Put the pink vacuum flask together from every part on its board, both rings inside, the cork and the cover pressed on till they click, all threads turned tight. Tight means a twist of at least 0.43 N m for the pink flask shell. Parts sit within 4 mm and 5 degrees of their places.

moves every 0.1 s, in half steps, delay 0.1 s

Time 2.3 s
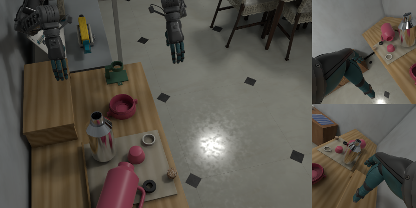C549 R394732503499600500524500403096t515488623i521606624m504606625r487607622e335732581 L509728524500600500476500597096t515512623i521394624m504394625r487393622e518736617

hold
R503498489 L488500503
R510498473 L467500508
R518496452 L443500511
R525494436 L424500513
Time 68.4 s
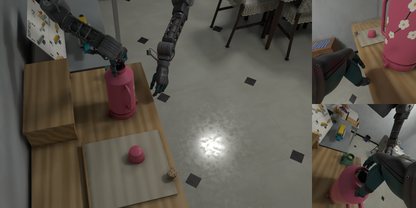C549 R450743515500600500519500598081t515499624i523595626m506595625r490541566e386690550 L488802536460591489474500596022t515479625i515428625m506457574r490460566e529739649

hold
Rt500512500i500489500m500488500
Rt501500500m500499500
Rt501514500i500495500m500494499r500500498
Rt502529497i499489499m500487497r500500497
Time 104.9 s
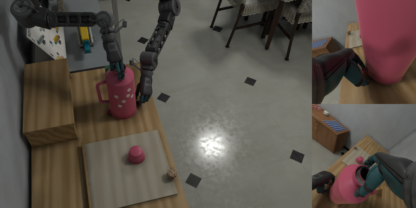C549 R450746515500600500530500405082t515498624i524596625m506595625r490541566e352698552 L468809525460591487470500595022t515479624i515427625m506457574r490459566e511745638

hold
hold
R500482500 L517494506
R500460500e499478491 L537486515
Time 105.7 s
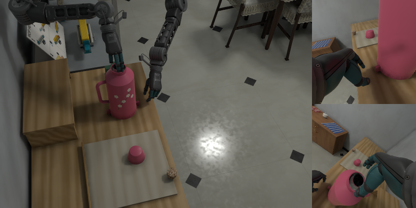C549 R452731511500600500527500404082t515498624i524596625m506595625r490541566e355691549 L485804531460591487470501595022t515479624i515428625m506457574r490459566e524742645

R537442422500510500500 L589458493
R538444416500510500500 L585450467
R537446415500512500500e570458493 L583448455
R537446417500512500500e571452497 L583448455
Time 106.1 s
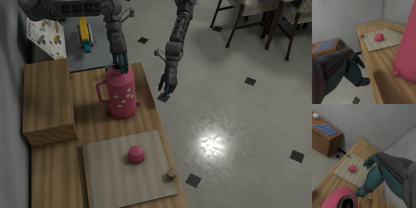C549 R460719493500600501519501402082t515498624i524596625m506595625r490541566e369683546 L504794525460591487470501595022t515479624i515428625m506457574r490459566e535734643

R533452427497512499500 L583448455
R530458438497510499500 L580450454
R522468452497508499500 L570454458
R514478466 L562462463
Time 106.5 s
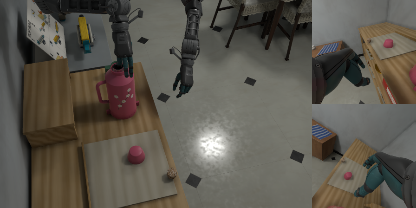C549 R466710480500600501512500401082t515498624i524596625m506595625r490541566e384675547 L521783516460591487470500595022t515479624i515428625m506457574r490459566e541727635

R506490483 L547472474
R501498495 L532480483
L516488492
L505496497
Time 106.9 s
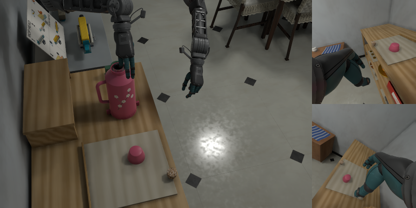C549 R467708477500600500512500401082t515498624i524596625m506595625r490541566e386674548 L528778511460591487470500595022t515479624i515428625m506457574r490459566e542724631

hold
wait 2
Lt500504501i500495501m500500504
Lt500514502i501484502m499496522
Lt500525500i504477501m498473543
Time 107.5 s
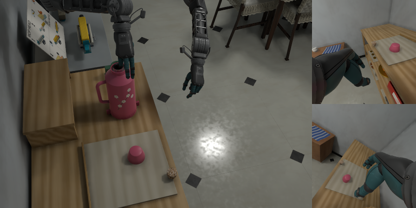C549 R467709477500600500512500401082t515498624i524596625m506595625r490541566e386674548 L528778511460591487470500595029t515483625i515422626m506457580r490459566e542724631

Lt501528498i507476499m499451546
Lt501521497i506482498m500442529
Li505489498m502463509
Lt500504499m502480500
